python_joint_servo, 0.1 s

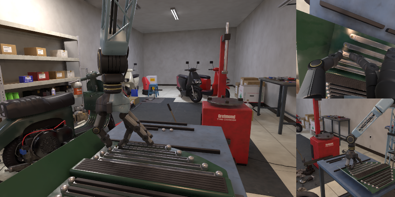R joints -24 92 -41 84 88 40 113, 724 -61 882, 2 0 -100, -99 -12 -2, 18, tips 0 -21 174, 30 122 159, 0 21 178, -30 124 157. Torso joints 915. Camera 524 501 1142, 14 -97 -18, -99 -13 -2
arm.servo_j([-0.418, 1.607, -0.711, 1.463, 1.527, 0.705, 1.968])
arm.gripper.move(0.018)
arm.move_thumb(0.000, -0.021, 0.174)
arm.move_index(0.030, 0.122, 0.159)
arm.move_middle(0.000, 0.021, 0.178)
arm.move_ring(-0.030, 0.124, 0.157)
torso.move(0.915)

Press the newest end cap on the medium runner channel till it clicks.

arm.servo_j([-0.415, 1.629, -0.710, 1.439, 1.507, 0.711, 1.998])
arm.gripper.move(0.021)
arm.move_thumb(0.000, -0.023, 0.176)
arm.move_index(0.030, 0.126, 0.156)
arm.move_ring(-0.030, 0.124, 0.158)
torso.move(0.914)
